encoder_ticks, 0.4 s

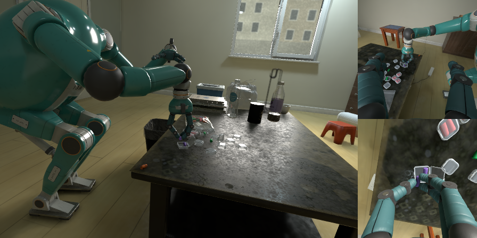R joints 91 53 -48 97 -116 93 -137, 586 -155 53, 6 1 -100, 97 24 6, 4, tips 0 -11 145, 12 11 146, -12 11 147. L joints 59 51 16 114 -64 81 -129, 502 149 326, 4 -97 -24, -100 -5 4, 126, tips 0 75 145, 12 -74 147, -12 -74 147. Torso joints 136. Camera 577 -879 337, 0 96 -29, 100 2 7
3081,2656,1496,3156,727,3107,494,4,0,-11,145,12,11,146,-12,11,147,2720,2628,2233,3345,1323,2965,576,126,0,75,145,12,-74,147,-12,-74,147,136

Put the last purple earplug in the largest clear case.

3077,2642,1483,3124,713,3083,470,2,0,-9,145,12,10,146,-12,9,146,2720,2628,2233,3346,1323,2965,576,126,0,75,145,12,-74,147,-12,-74,147,136
